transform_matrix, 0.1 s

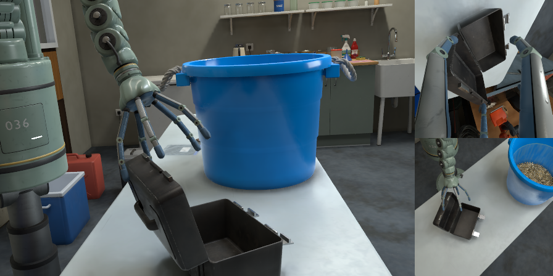R 562 167 276, 53 7 -84, 84 -11 53, 182, tips 0 -100 191, 95 -31 192, 59 81 191, -59 81 192, -98 -32 190. Camera 1245 -320 531, -73 64 -25, 67 74 -7
matrix: 0.056 0.844 0.534 0.562 0.992 -0.108 0.066 0.167 0.113 0.526 -0.843 0.276; gripper: 0.182; thumb: 0.000 -0.100 0.191; index: 0.095 -0.031 0.192; middle: 0.059 0.081 0.191; ring: -0.059 0.081 0.192; little: -0.098 -0.032 0.190

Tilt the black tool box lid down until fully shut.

matrix: 0.025 0.837 0.546 0.579 0.997 -0.061 0.049 0.197 0.074 0.544 -0.836 0.279; thumb: 0.000 -0.100 0.192; middle: 0.059 0.081 0.192; little: -0.094 -0.031 0.191
